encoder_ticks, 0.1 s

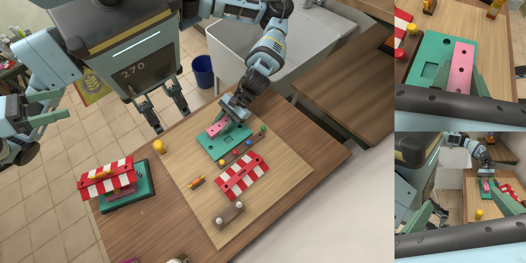R joints 44 58 25 130 -38 90 -39, 267 -258 351, -5 92 -38, 96 14 22, 110. L joints 87 56 -82 114 -76 43 -44, 436 106 56, 4 -76 -65, -100 -5 0, 35. Torso joints 453. Base. Camera 710 -67 682, -44 14 -89, 53 84 -13
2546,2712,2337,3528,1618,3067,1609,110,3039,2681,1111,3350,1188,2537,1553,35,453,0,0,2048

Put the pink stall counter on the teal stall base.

2546,2712,2337,3528,1618,3067,1609,110,3032,2679,1110,3346,1186,2534,1548,30,453,0,0,2048
